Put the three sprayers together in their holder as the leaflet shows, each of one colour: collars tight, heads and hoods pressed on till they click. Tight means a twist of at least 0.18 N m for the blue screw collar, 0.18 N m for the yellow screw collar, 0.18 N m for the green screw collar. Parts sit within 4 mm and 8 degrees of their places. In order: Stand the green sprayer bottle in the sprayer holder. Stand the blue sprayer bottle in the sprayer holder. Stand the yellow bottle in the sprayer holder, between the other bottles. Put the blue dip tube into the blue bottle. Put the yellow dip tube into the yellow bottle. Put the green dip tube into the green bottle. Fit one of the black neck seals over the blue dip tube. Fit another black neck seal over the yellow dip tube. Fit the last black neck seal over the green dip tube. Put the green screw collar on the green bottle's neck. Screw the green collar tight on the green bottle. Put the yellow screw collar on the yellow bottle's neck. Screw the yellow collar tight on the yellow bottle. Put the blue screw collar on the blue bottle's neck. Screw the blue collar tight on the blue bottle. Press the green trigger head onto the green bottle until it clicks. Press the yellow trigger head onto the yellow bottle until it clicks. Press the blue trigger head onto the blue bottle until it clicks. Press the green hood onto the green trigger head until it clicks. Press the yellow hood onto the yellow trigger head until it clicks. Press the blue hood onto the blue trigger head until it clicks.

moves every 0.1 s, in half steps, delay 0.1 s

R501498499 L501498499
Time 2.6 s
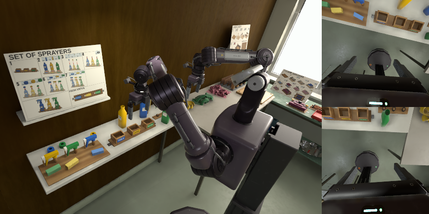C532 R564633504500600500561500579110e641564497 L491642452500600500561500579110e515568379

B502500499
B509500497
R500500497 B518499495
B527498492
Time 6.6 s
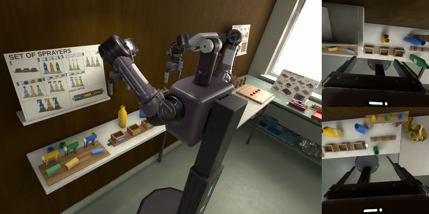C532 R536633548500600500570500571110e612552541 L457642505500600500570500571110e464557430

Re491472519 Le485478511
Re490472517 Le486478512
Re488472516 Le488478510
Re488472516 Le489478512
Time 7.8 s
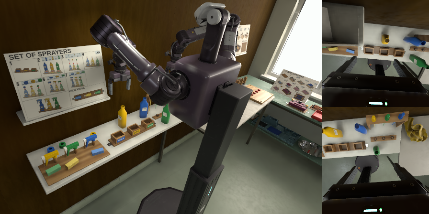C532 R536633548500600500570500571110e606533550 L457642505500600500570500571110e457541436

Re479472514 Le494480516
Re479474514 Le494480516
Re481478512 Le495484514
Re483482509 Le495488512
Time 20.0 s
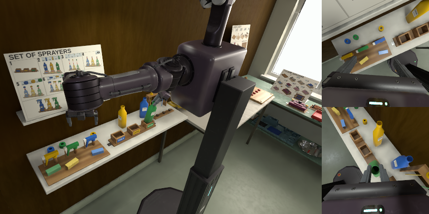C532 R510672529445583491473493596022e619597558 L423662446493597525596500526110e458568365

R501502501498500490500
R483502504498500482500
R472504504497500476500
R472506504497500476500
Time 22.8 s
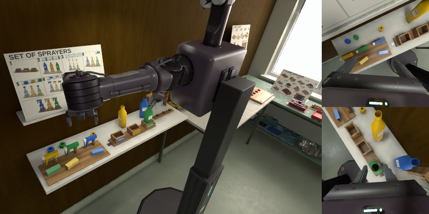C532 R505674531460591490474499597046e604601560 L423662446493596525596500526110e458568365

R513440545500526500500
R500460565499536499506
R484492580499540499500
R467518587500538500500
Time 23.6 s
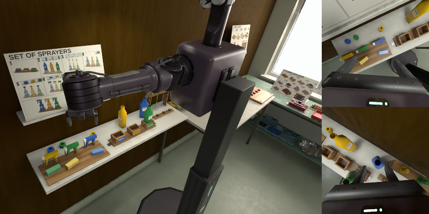C532 R495675559461592506516500599052e598601561 L423662446493597525596500526110e458568365

R493510510501502501500
hold
hold
hold
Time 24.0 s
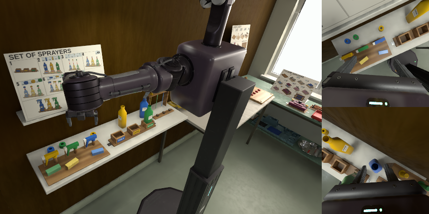C532 R494676560460591507516500599052e597601560 L423662446493596525596500526110e458568365

hold
hold
R501508499
R500516497
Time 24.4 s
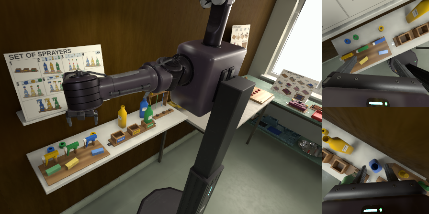C532 R494677560460591507516500599052e597602560 L423662446493597525596500526110e458568365

R499526499
R497530500
R497526500e486504498
R497518500
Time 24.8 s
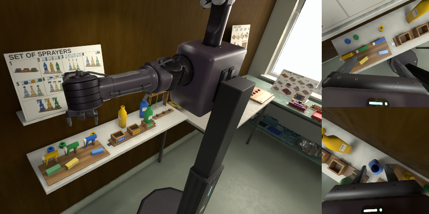C532 R493683560460592507516500599052e595603559 L423662446493597525596500526110e458568365

hold
R504502498
hold
R504498498500498500460
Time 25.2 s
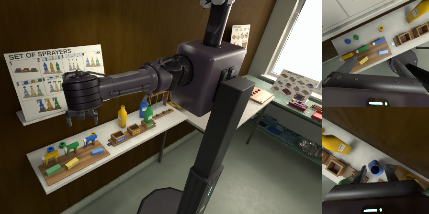C532 R493684560460591507516500599052e595603559 L423662446493597525596500526110e458568365

R503498500500498500460
R503500500500500500460
R503500500
R503498500499500501460
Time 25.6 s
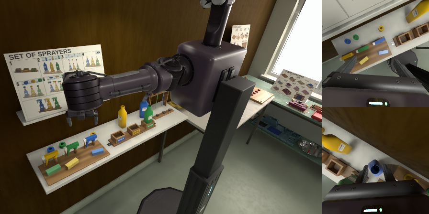C532 R493684560460592506516500599024e594603559 L423662446493597525596500526110e458568365

R503498500499500501472
R503498500500500500500
hold
R503496500
R504486498
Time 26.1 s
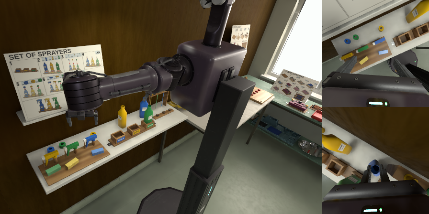C532 R493684560460592506516500599022e595603559 L423662446493597525596500526110e458568365

R507470495
R506450478500494503500
R504436457503488506500
R494436435505484507500
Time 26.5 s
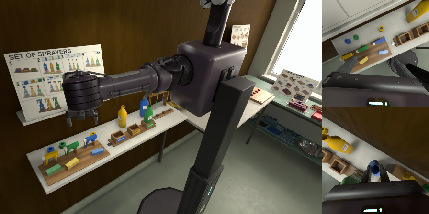C532 R493676557459591505513500599022e597601561 L423662446493597525596500526110e458568365

R485446419505480507500
R477456409502480507500
R473464408502482507500
R470470405502484507500e454508494
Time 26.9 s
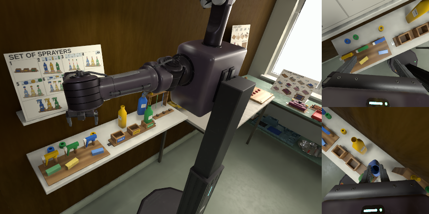C532 R488664536453588501497497600022e593602560 L423662446493596525596500526110e458568365

R471476404502484507500e449508491
R470480405502484507500e446512486
R468484404502484507500e442516480
R467488402502484507500e439516477
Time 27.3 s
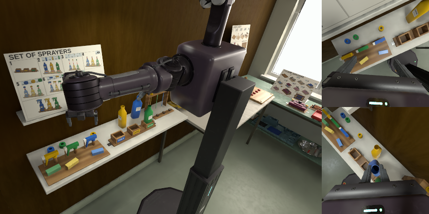C532 R482660518449586497487495599022e581604557 L423662446493597525596500526110e458568365

R464492403499484507500
R461500406500488506500
R460508410502492504500
R461522421
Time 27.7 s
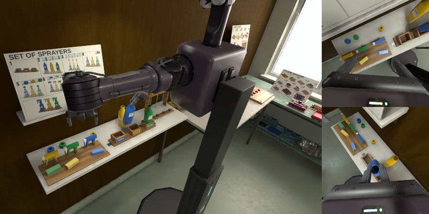C532 R473660496446584493477494597022e567609549 L423662446493597525596500526110e458568365

R463534437499498501500
R476532464
R490522488
R497512497
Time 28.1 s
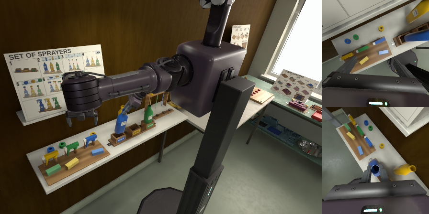C532 R465667485446584492476494597022e561612543 L423662445493597525596500526110e458568365

R500506500
hold
hold
hold
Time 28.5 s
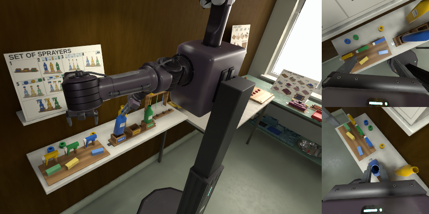C532 R465668485446583491476494597022e560612543 L423662446493597525596500526110e458568365

hold
hold
hold
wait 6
R504508501501500501500e496494502
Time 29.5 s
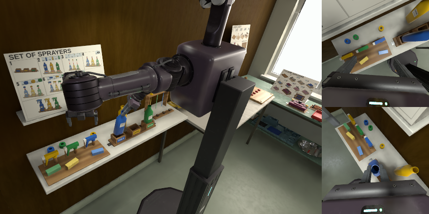C532 R465668485446584492476494597022e561612543 L423662446493597525596500526110e458568365

R503516503
R503518503
R504516501
R511508499
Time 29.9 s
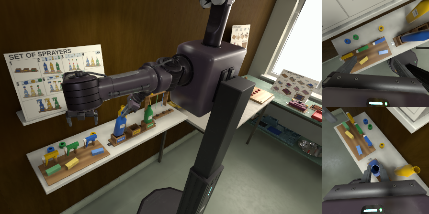C532 R465671485445583492476493597022e561612543 L423662446493597525596500526110e458568365

R514502499
R500502500500500492500
R483502504498500482500
R473502506497500476500
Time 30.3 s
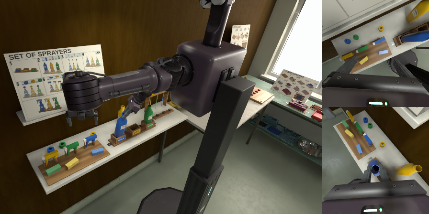C532 R465672485449585491475495597022e558612541 L423662446493597525596500526110e458568365

R472504504499500477500
R482506502498500487500
R494508500
R503506503
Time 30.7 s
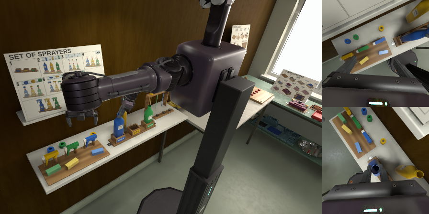C532 R459674486461591490475500597022e550610536 L423663445493597525596500526110e458568365

hold
hold
hold
hold
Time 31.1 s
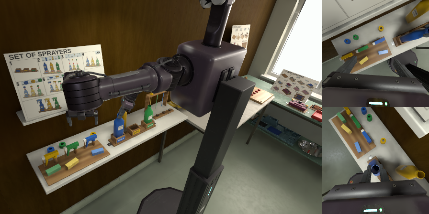C532 R460675486460591490475500597022e551610536 L423662446493596525596500526110e458568365

hold
R504508498
R504516498
R503522500
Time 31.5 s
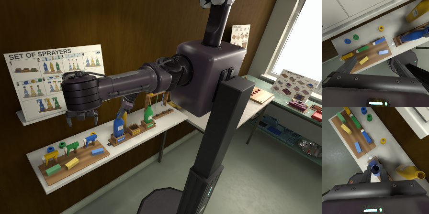C532 R460677486460591490475500597022e551611535 L423662446493597525596500526110e458568365

R503520500
R503516500
R503510500500500500524
R503504500
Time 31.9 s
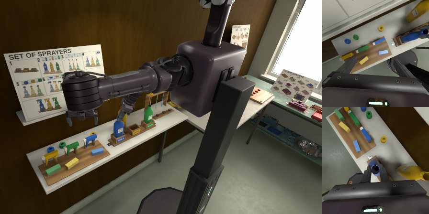C532 R459681486460591490475500597022e551612535 L423662446493597525596500526110e458568365

hold
hold
hold
hold
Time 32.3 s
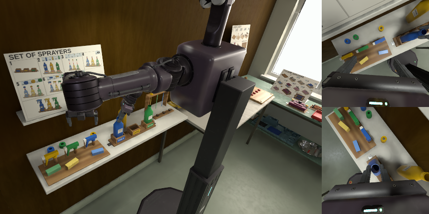C532 R459681486460591490475500597041e551612535 L423662446493596525596500526110e458568365

R504496501
R506484500
R507470501500502500500
R513454509500512503500
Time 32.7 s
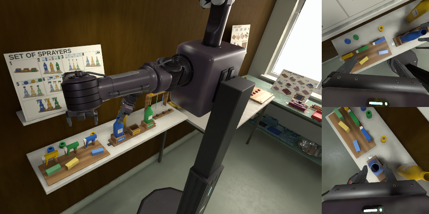C532 R460679486460591490475500597046e551612535 L423662446493597525596500526110e458568365

R521442519499524504500e509494517
R523444531499542507500e515500513
R522456541500556508506e516510503
R519470550502564510500e514516496
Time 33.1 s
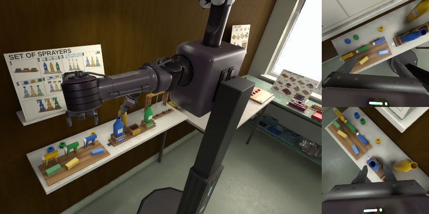C532 R464667493455589502505500600046e555612538 L423662446493596525596500526110e458568365

R515484557503566511500
R511496562503566511500
R507504563505564510500
R502516566506562508500
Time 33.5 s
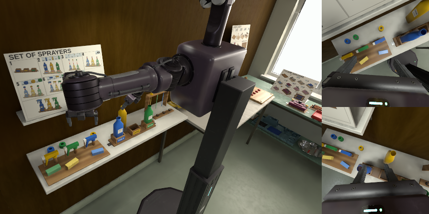C532 R466665504454585524547500588052e558618535 L423662446493596525596500526110e458568365

R496526567507560507500
R487534561507552507500e475490488
R479538556506540505500e467474500
R479530543504522504500e472474504
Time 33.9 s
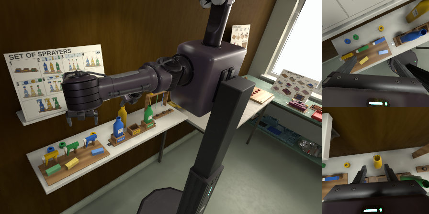C532 R463672518465582545579500562052e554617532 L423662446493597525596500526110e458568365

R486520528501508501500e482480505
R493508510
hold
hold
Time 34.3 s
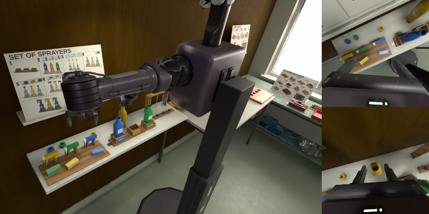C532 R460676523467581549583499556052e552615532 L423662446493597525596500526110e458568365

hold
R500506503
R499516504
R497524506
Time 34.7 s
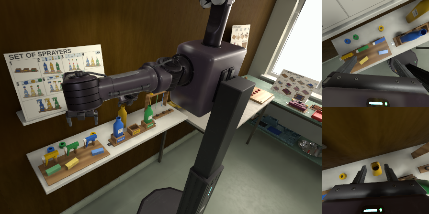C532 R460677523467581549583500556052e552614533 L423662446493596525596500526110e458568365

R497528506499500501500
R500526506
R502518504499500501460
R500508503500500500460
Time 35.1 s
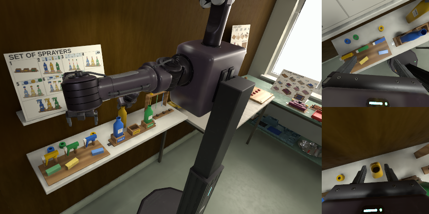C532 R459683525467581548583500556052e551613533 L423662446493597525596500526110e458568365

R503500503500500500460
hold
hold
hold
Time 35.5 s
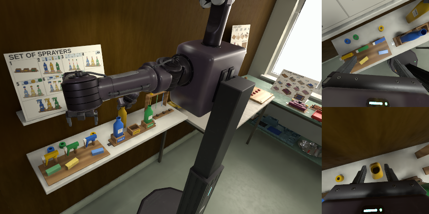C532 R459684525467581548583500556052e551613533 L423662446493597525596500526110e458568365

R504498498500500500460
R504498498500500500466
hold
R503498500
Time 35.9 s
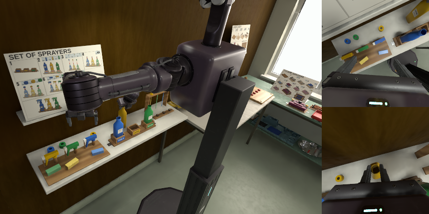C532 R459684525467581548583500556023e551613533 L423662446493597525596500526110e458568365

R503496500
R503482500
R504464498501496501500
R511444494503480500500e511488524
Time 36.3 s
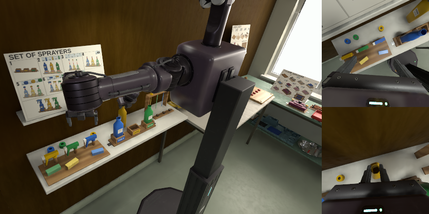C532 R459680525466581548582500557022e552613534 L423662446493597525596500526110e458568365

R521430489504462501500e522476544
R529434486506448503500
R537448480509436502500
R545462474509432502500
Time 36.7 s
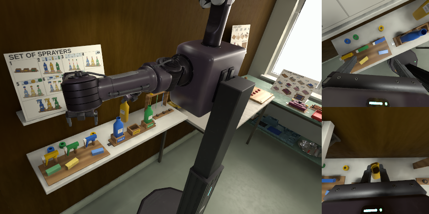C532 R464666521449578536555498583022e560606548 L423662446493597525596500526110e458568365

R551474468507432501500
R555482463506432503500
R556488465506432505500e572438552
R555496466505432507500e570446539
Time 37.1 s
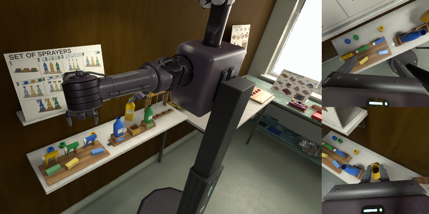C532 R475662514435576510508493599022e575592561 L423662446493596525596500526110e458568365

R549502469503432508500e565462527
R544510472503436508500e555476517
R537514477502442507500e537484510
R526516483500460506500
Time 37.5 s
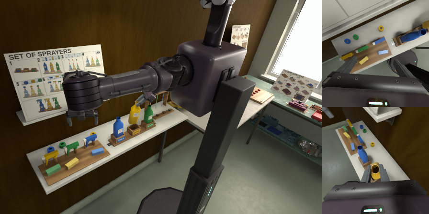C532 R484664508434572480462490592022e587586566 L423662446493596525596500526110e458568365

R515516492500478503500
R508512494501490501500
R506508497500494500500
hold
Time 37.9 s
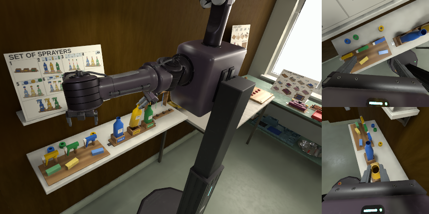C532 R486667506436572473452490587022e588586566 L423662446493597525596500526110e458568365

R504500501
hold
hold
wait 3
R506508500500500503500
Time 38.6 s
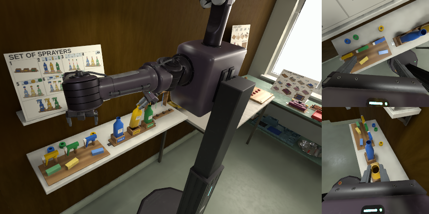C532 R486667507436572473452490587022e588586566 L423662446493597525596500526110e458568365

R508518500500500506500
R508520500
R507516501
R511510499
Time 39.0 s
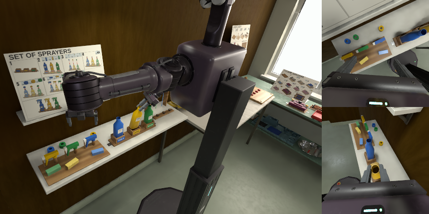C532 R487671507434570473452489587022e589589565 L423662446493597525596500526110e458568365

R514504499499500499500
R500500503498500490500
R482500505498498482500
R472504504497498476500
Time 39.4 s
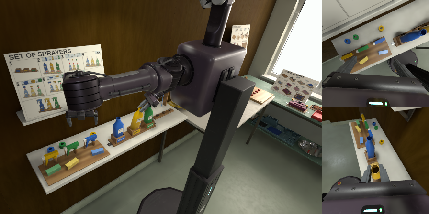C532 R486672507439574471451493587022e586588565 L423662446493597525596500526110e458568365

R472506504498500479500
R482506502498502487500
R494508500e477498495
R501506499
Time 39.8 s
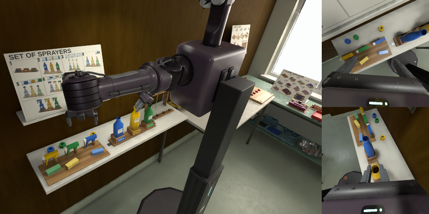C532 R481674508448580470451500587022e577587564 L423663446493597525596500526110e458568365

hold
hold
hold
hold
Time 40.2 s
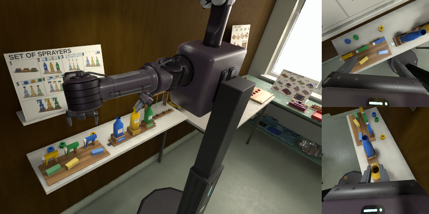C532 R482675507448580471451500587022e577587564 L423662446493596525596500526110e458568365

L503498500
R503504500
R503512500
R503520500
